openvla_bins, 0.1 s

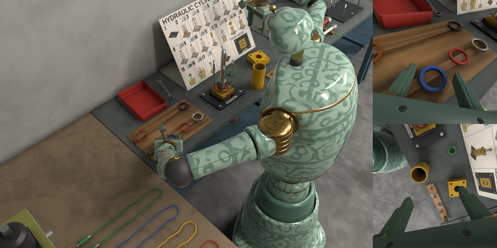R 311 -426 1710, 3 68 73, -55 -60 58, 80. L -66 56 1641, 5 -29 95, 100 -1 -5, 64. Base. Camera 1271, -4 -68 -73

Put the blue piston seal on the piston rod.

128 128 128 128 128 128 184 129 128 129 128 128 128 148 128 128 128
